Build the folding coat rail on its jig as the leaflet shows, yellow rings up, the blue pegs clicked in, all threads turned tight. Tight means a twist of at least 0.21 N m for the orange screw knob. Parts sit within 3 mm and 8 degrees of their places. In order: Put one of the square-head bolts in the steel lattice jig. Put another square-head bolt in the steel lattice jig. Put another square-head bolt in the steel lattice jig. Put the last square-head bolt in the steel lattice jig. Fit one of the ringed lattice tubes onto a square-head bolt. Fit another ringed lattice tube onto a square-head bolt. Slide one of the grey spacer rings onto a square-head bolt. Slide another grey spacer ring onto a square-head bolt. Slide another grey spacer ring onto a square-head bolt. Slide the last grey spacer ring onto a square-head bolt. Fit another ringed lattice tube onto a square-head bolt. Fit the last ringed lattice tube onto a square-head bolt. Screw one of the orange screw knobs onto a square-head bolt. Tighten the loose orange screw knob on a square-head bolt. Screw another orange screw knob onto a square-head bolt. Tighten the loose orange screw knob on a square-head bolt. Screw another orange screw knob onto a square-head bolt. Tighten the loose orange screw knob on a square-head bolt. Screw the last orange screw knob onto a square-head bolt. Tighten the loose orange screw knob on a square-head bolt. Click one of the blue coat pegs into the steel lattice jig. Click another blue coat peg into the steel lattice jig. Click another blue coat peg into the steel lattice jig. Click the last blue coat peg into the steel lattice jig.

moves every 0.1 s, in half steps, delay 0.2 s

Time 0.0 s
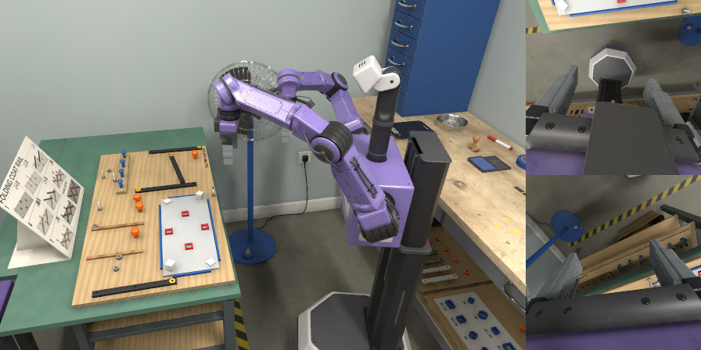C533 R527691614500600500493500400094e580662674 L479670540500600500507500600094e549634498

hold
R498500499
R492500497500502497500
R478502493497506490500
R460506490497512485500e468474476
R441510485495518481500e457466464
R423516482494524478500e447460451
R409524478495530476500e434460439
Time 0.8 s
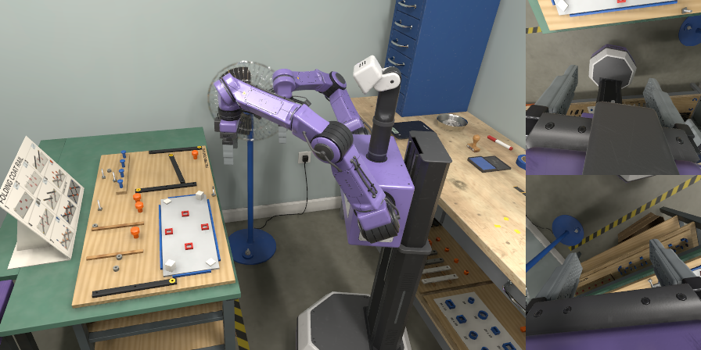C533 R524691613505600499490499401094e577660672 L479670540500600500507500600094e549634498

R394532477497534478500e423462426
R381538477501538483500e417466414
R372542480504542488500e416474403
R366544480508544496500e416484395
R367542479509542505500e420496391
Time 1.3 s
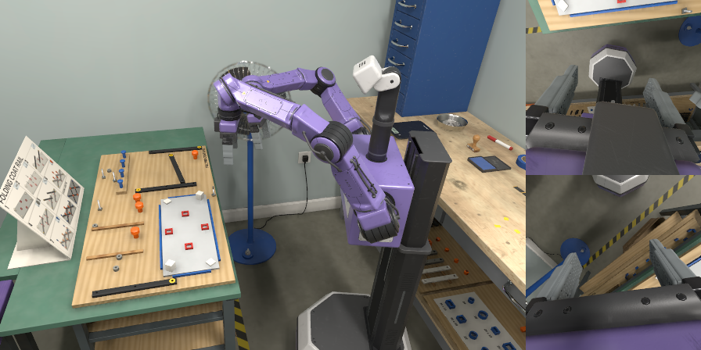C533 R503697608522597493467500406094e561651657 L479670540500600500507500600094e549634498

R370534476511538511500e428506390
R378526472512532517500e437512391
R389514468513526523500e448516400
R402508463512520524500e460520411
R418500462509514525500e470520424
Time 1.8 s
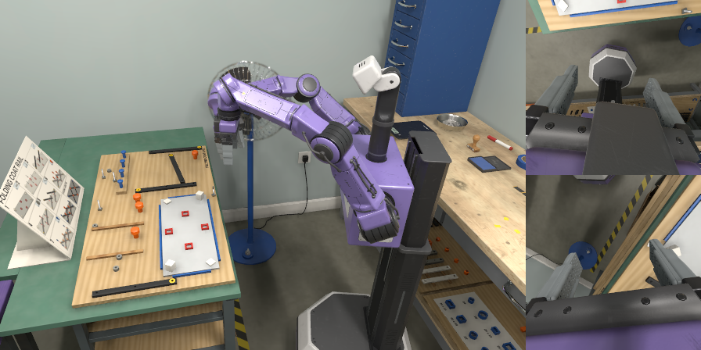C533 R474705603518598494440506421094e544650632 L479670540500600500507500600094e549635498

R436496466507508520500e479518439
R455494473505504516500e487512457
R475496483504502511500
R490498493501502506500
hold
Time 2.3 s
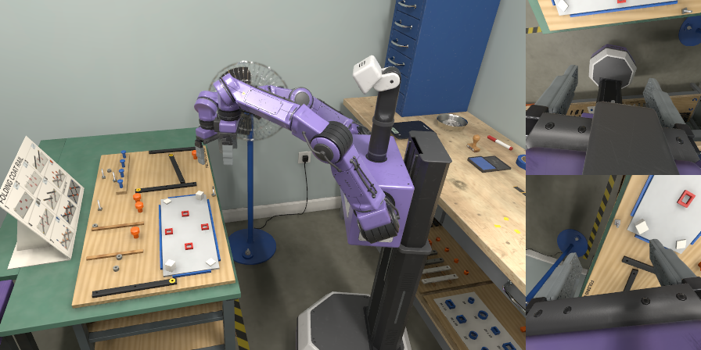C533 R456706595502600499431501428094e537655615 L479670540500600500507500600094e549634498

hold
hold
hold
R501488498500500500460
R503480500500500500460
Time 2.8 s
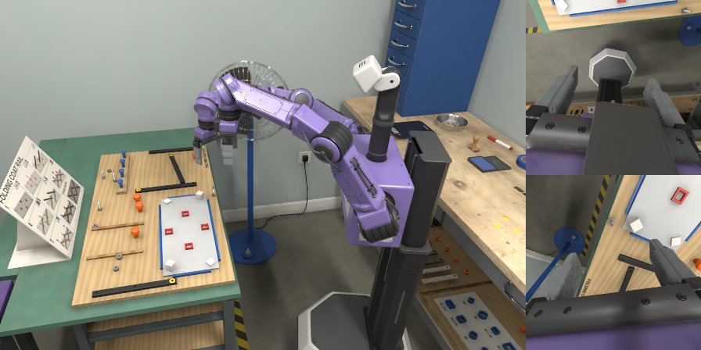C533 R455706594500600500430500428094e537655614 L479670540500600500507500600094e549634498

R506504499500500500460
R507542498500500500465
R506586499
R503610500
R502614501
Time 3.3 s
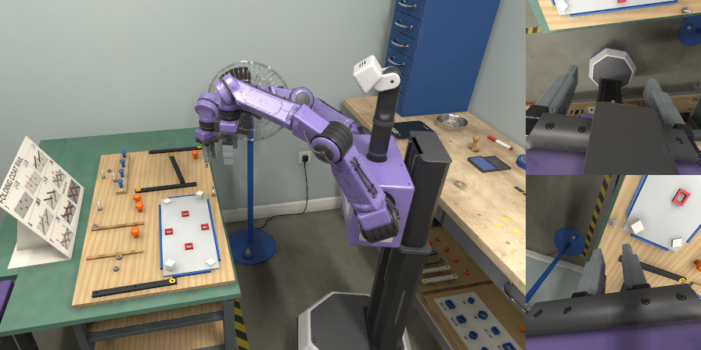C533 R456708594500600500430500428026e537654615 L479670540500600500507500600094e549634498

R501602498e489522511
R501576498
R501556498
R500530500
R500514500
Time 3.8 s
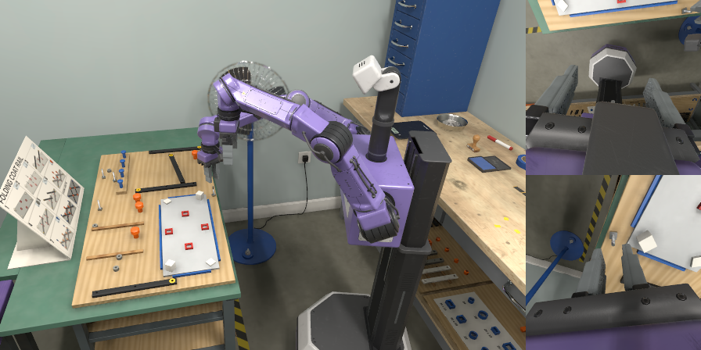C533 R456731594500600500430500428026e535659619 L479670540500600500507500600094e549634498

hold
hold
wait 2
R502508501
R502518501
R500530500
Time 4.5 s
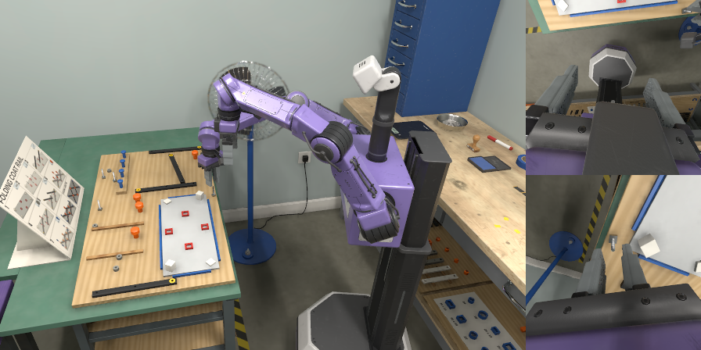C533 R456733594500600500430500428026e534660620 L479670540500600500507500600094e549634498

R500536500
R500532500
R500524500
R500510500502500501500
hold
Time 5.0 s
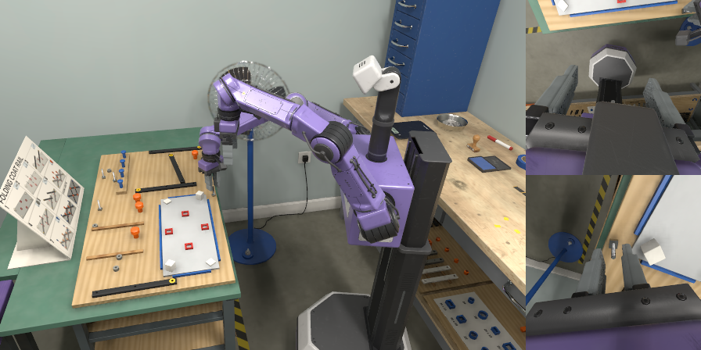C533 R457740594500600500430500428026e533662620 L479670540500600500507500600094e549634498

hold
R500500500500500500474
hold
hold
hold
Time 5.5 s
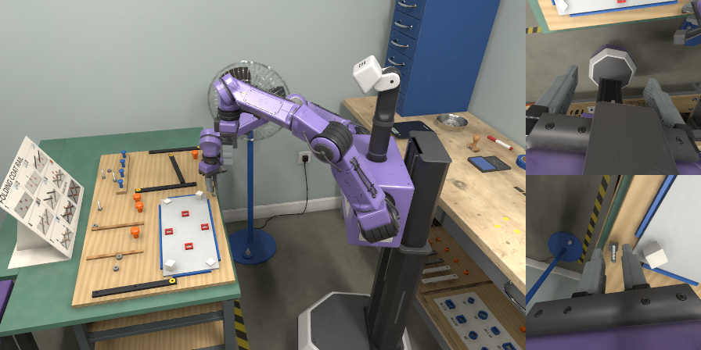C533 R457741594500600500430500428026e533663620 L479670540500600500507500600094e549634498

R500498500
R500488500
R500472500
R500450500
R500434500
R501428498
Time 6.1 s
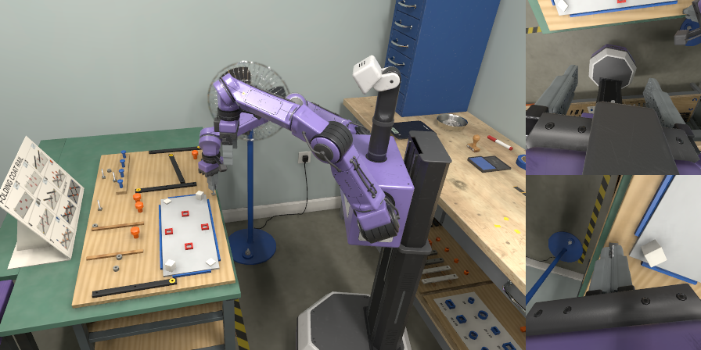C533 R456739594500600500430500428004e533662620 L479670540500600500507500600094e549634498

R501434498
R501456498
hold
hold
hold
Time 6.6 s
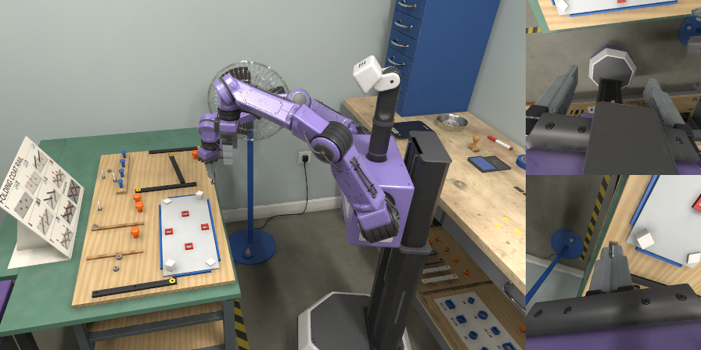C533 R456725594500600500430500428004e536657620 L479670540500600500507500600094e549634498

hold
R500494500e502490494 L501494498
R500484500e502480494 L501482498e500484500
R500468500e501466496 L500470500e500470500
R502456501e500458500 L500456500e500458500
R502444501e500448500 L502446501e499452502
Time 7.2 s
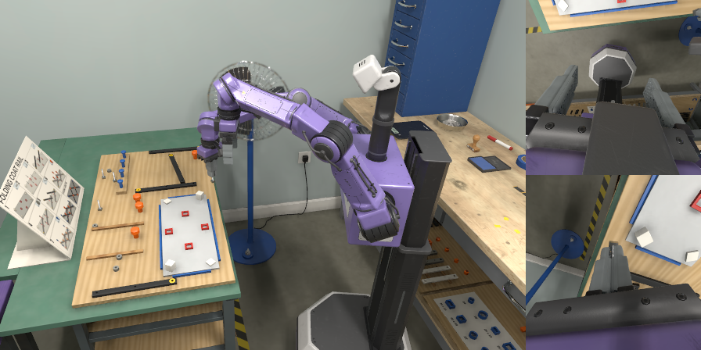C533 R456724594500600500430500428004e536656619 L479669540500600500507500600094e549633498

R502436501e503446500 L502436501e498452503
R500440500e501448498 L502440501e498452503
R500446500e500450500 L500446500e499452502
R500450500e500452500 L500450500e500450500
R500454500e500452500 L500454500e500450500
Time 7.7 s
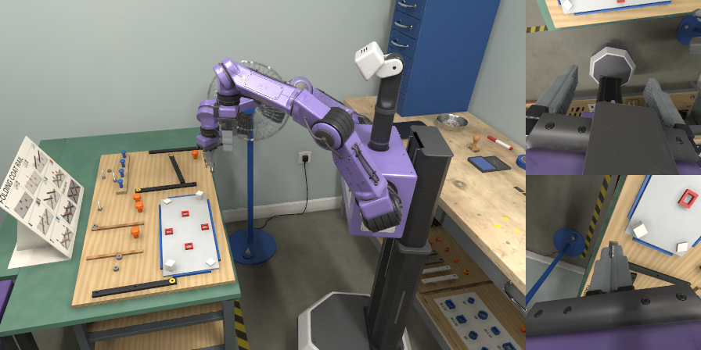C533 R457711594500600500430500428004e536645619 L479657540500600500507500600094e549623498

R500452500e500452500 L500452500e500450500
R501450498e500450500 L500450500e500450500
R501448498e500450500 L500448500e500450500
R500452500e500450500 L500452500e500450500
R500450500e500450500 L500450500e500450500
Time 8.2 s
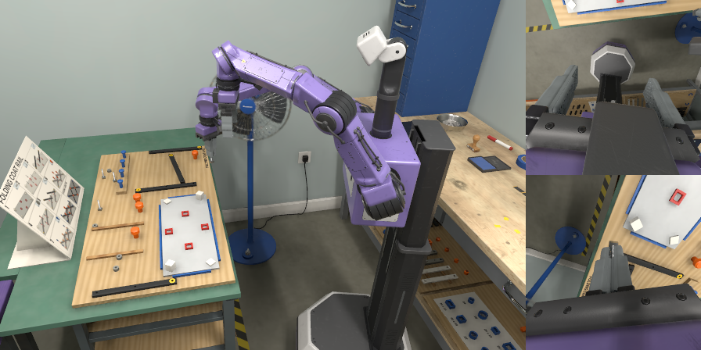C533 R457700594500600500430500428004e536634619 L479646540500600500507500600094e549612498

R500452500e500450500 L500452500e501448498
R500448500e500448500 L500450500e501448498
R500448500e500448500 L501450498e501448498
R500448500e500448500 L501446498e500448500
R500450500e500450500 L501448498e500448500
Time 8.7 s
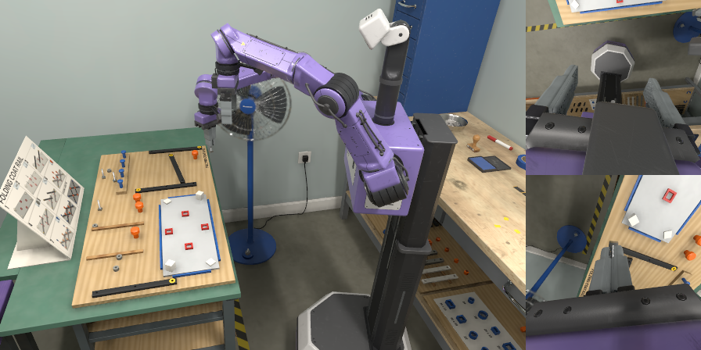C533 R457689594500600500430500428004e536623619 L479635540500600500507500600094e549601498

R500456500e499452502 L500456500e501448498
R500468500e499458502 L500468500e502452497
R500482500e499472502 L500482500e502470497
hold
hold
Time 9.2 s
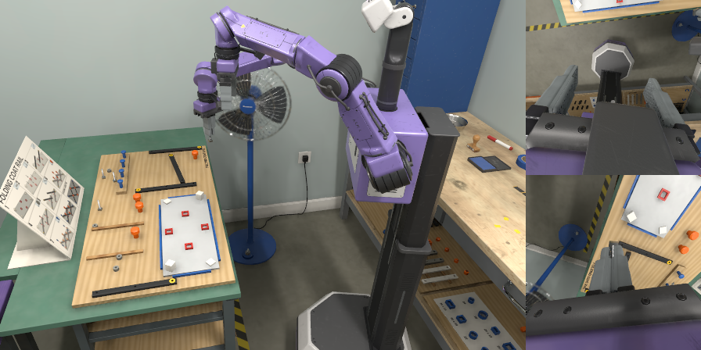C533 R456679594500600500430500428004e536611619 L479624540500600500507500600094e549589498

R500498500
hold
hold
hold
B500500501
B500500504
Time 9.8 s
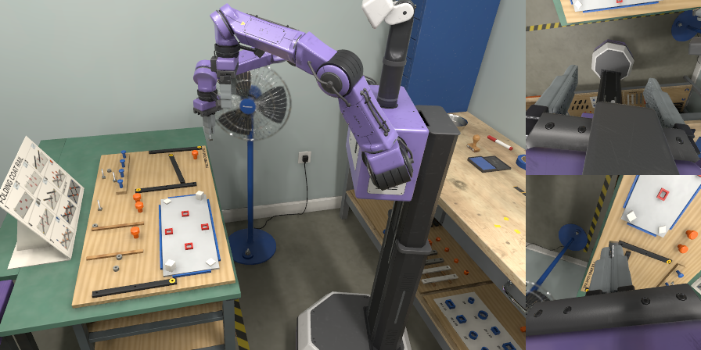C533 R456678594500600500430500428004e536610619 L479623540500600500507500600094e549587498

B500500509
B500500514
B500500519
B500500523
B500500528
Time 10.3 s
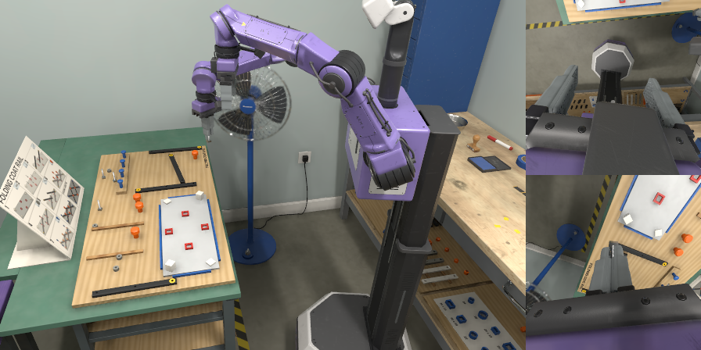C533 R455678590500600500432500426004e534610617 L479623537500600500505500600094e550587497

R500498497 B500500532
B500500536
B500500540
R501500498 B500500545
L502498497 B500500549
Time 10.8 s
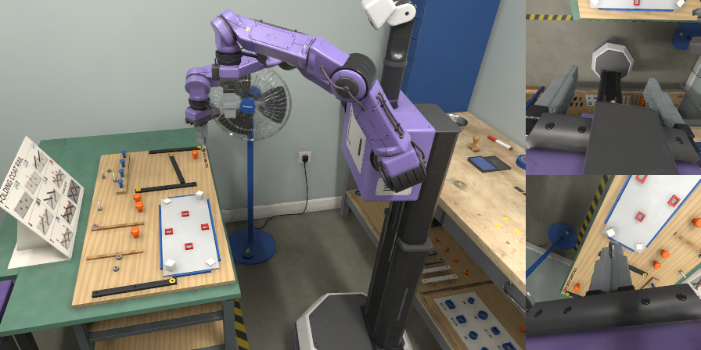C533 R452678572500600500441500419004e528610609 L482623522500600500494500600094e556587491

B500500552
B500500556
R501498498 L501500498 B500500560
B500500564
B500500566
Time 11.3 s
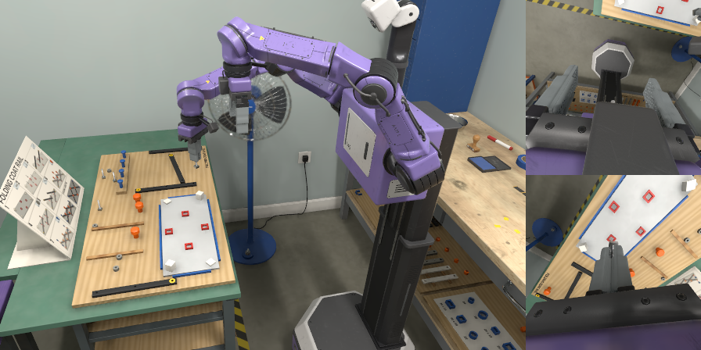C533 R450678543500600500457500410004e518610593 L489623499500600500475500597094e567587482

B500500569
B500500573
B500500576
R501500498 B500500578
B500500580
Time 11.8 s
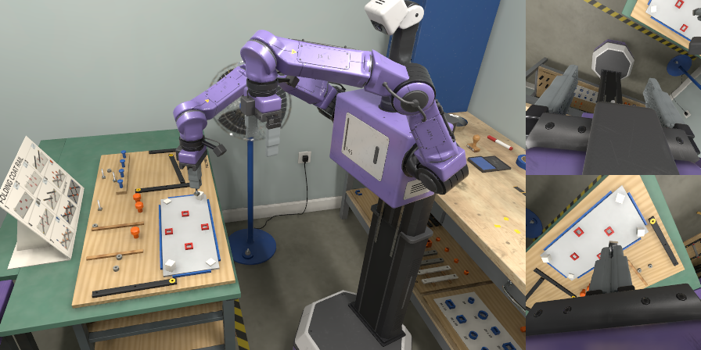C533 R457678503500600500480500402004e511610570 L505623470500600500452500588094e585587474

B500500583
B500500585
B500500587
L503498500 B500500588
B500500589
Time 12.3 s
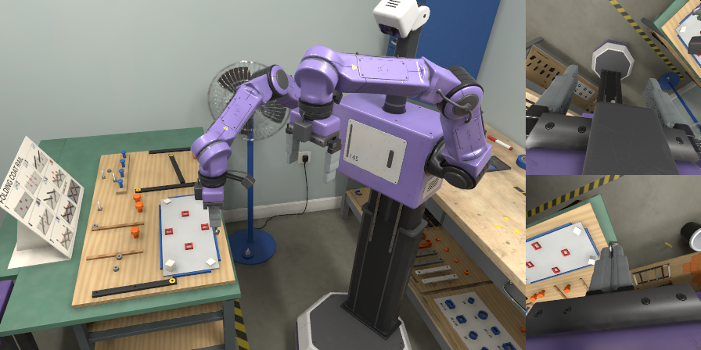C533 R477678461500600500510500400004e509610540 L532624443500600500429500570094e608587470

B500500590
B500500592
R502498501 B500500593
B500500593
B500500593
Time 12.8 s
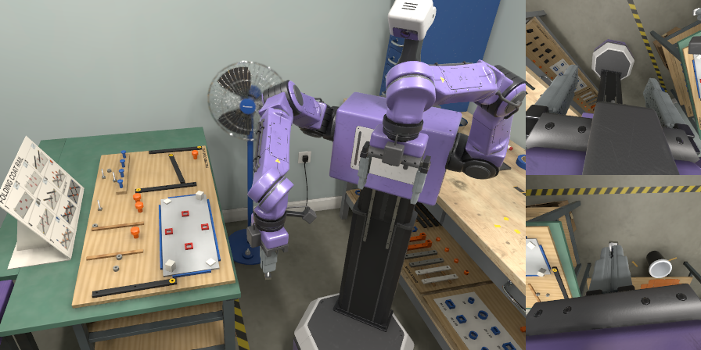C533 R512678423500600500541500409004e517610509 L570623424500600500410500544094e633587473

B500500593
B500500593
B500500592
B500500591
B500500590
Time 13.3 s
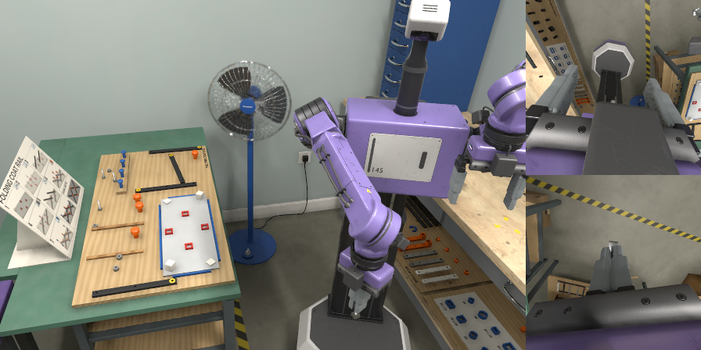C533 R554678399500600500566500425004e535610480 L609623418500600500401500515094e657587484

B500500589
B500500588
B500500586
B500500584
B500500582
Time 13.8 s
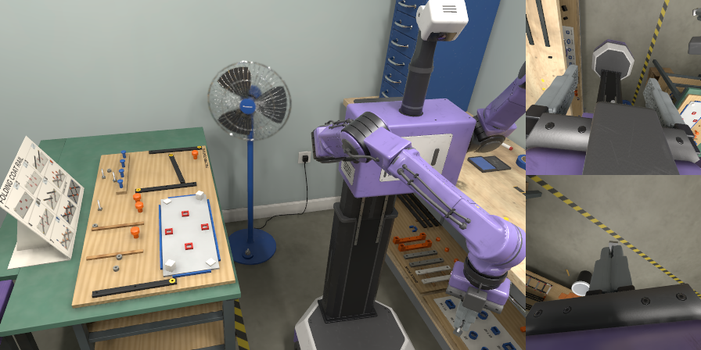C533 R609678389500600500588500452004e561610460 L655623425500600500402500480094e675587502

B500500580
B500500577
B500500574
B500500571
L497500500 B500500568
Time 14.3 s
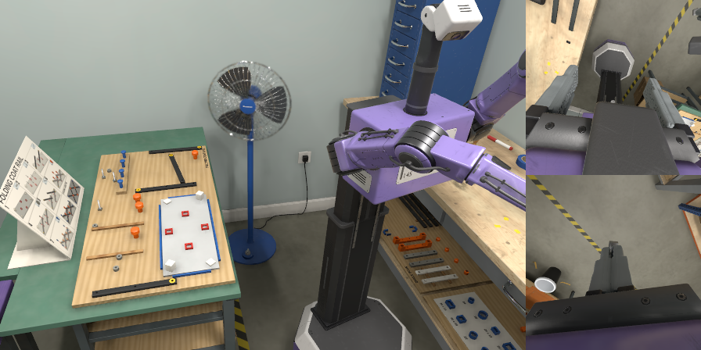C533 R654678395500600500598500479004e588610450 L688623443500600500412500453094e685587523

B500500565
B500500562
R498500499 B500500558
B500500554
B500500550
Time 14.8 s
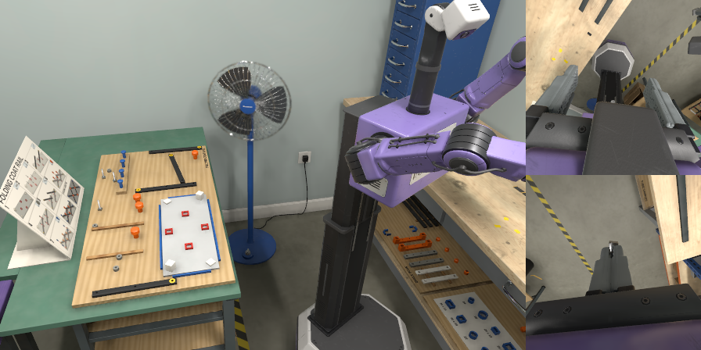C533 R689678410500600500600500503004e613610447 L711623464500600500425500434094e689587542

R497498500 B500500547
R497498500 L498500499 B500500543
B500500538
R498500499 B500500534
B500500530
